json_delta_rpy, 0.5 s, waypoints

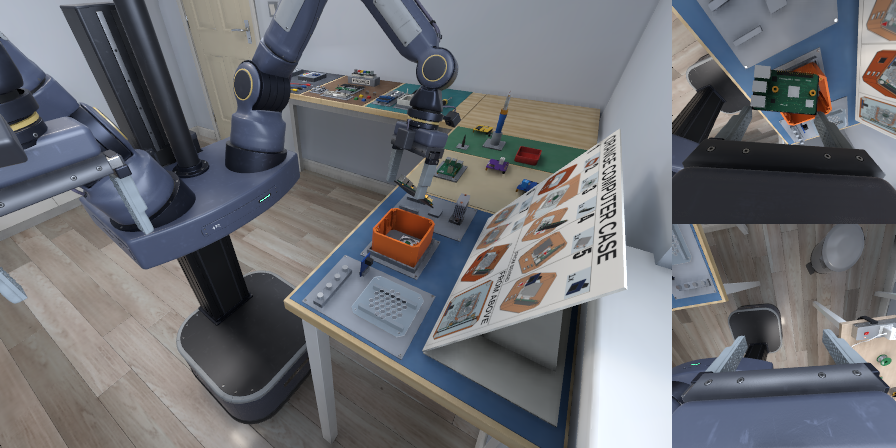R 363 -299 273, 0 0 -100, 0 -100 0, 110. L 467 220 132, -2 -31 -95, 90 -42 12, 91. Base. Camera 716 -312 484, -50 60 -62, 78 62 -4

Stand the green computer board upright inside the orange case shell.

{"right": {"position": {"x": 0.0, "y": 0.3, "z": 0.0}, "rotation": {"roll": -0.1, "pitch": -0.1, "yaw": 0.0}}, "left": {"position": {"x": 23.1, "y": -30.0, "z": 17.2}, "rotation": {"roll": -28.9, "pitch": 14.6, "yaw": 16.1}, "grip": 0.74}, "base": {"forward": -0.6, "left": 0.7, "turn_left": 0.0}}
